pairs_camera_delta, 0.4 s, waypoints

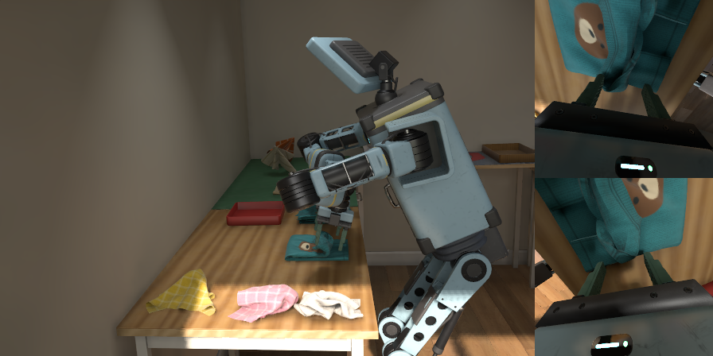R 212 182 1836, -19 95 24, -97 -22 13, 67. L 201 215 1688, -18 96 23, 97 21 -12, 67. Base. Camera 1430, -6 -97 -22

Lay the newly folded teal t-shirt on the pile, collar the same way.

R: position x=-18 y=-5 z=-5 rotation rx=-1.3 ry=+2.1 rz=-9.2 grip=+1 | L: position x=-18 y=-5 z=+6 rotation rx=-0.4 ry=+2.0 rz=-9.1 grip=+1
